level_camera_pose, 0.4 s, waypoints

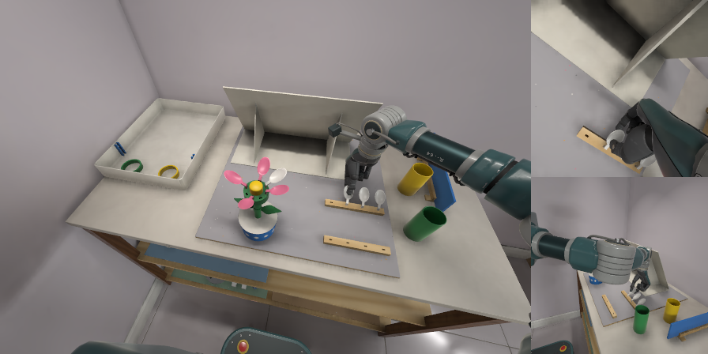R 248 527 382, -11 83 -55, 17 56 81, 8, tips 15 30 124, 15 63 126, 6 44 74, -10 41 66, -21 39 60. Base. Camera 578, 0 78 63, 100 0 0
R562632345489583445517556581008t500500500i500500500m500500500r500500500l500500500 B500500500

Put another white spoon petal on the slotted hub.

R562632345489583445517556581000t500506500i501490500
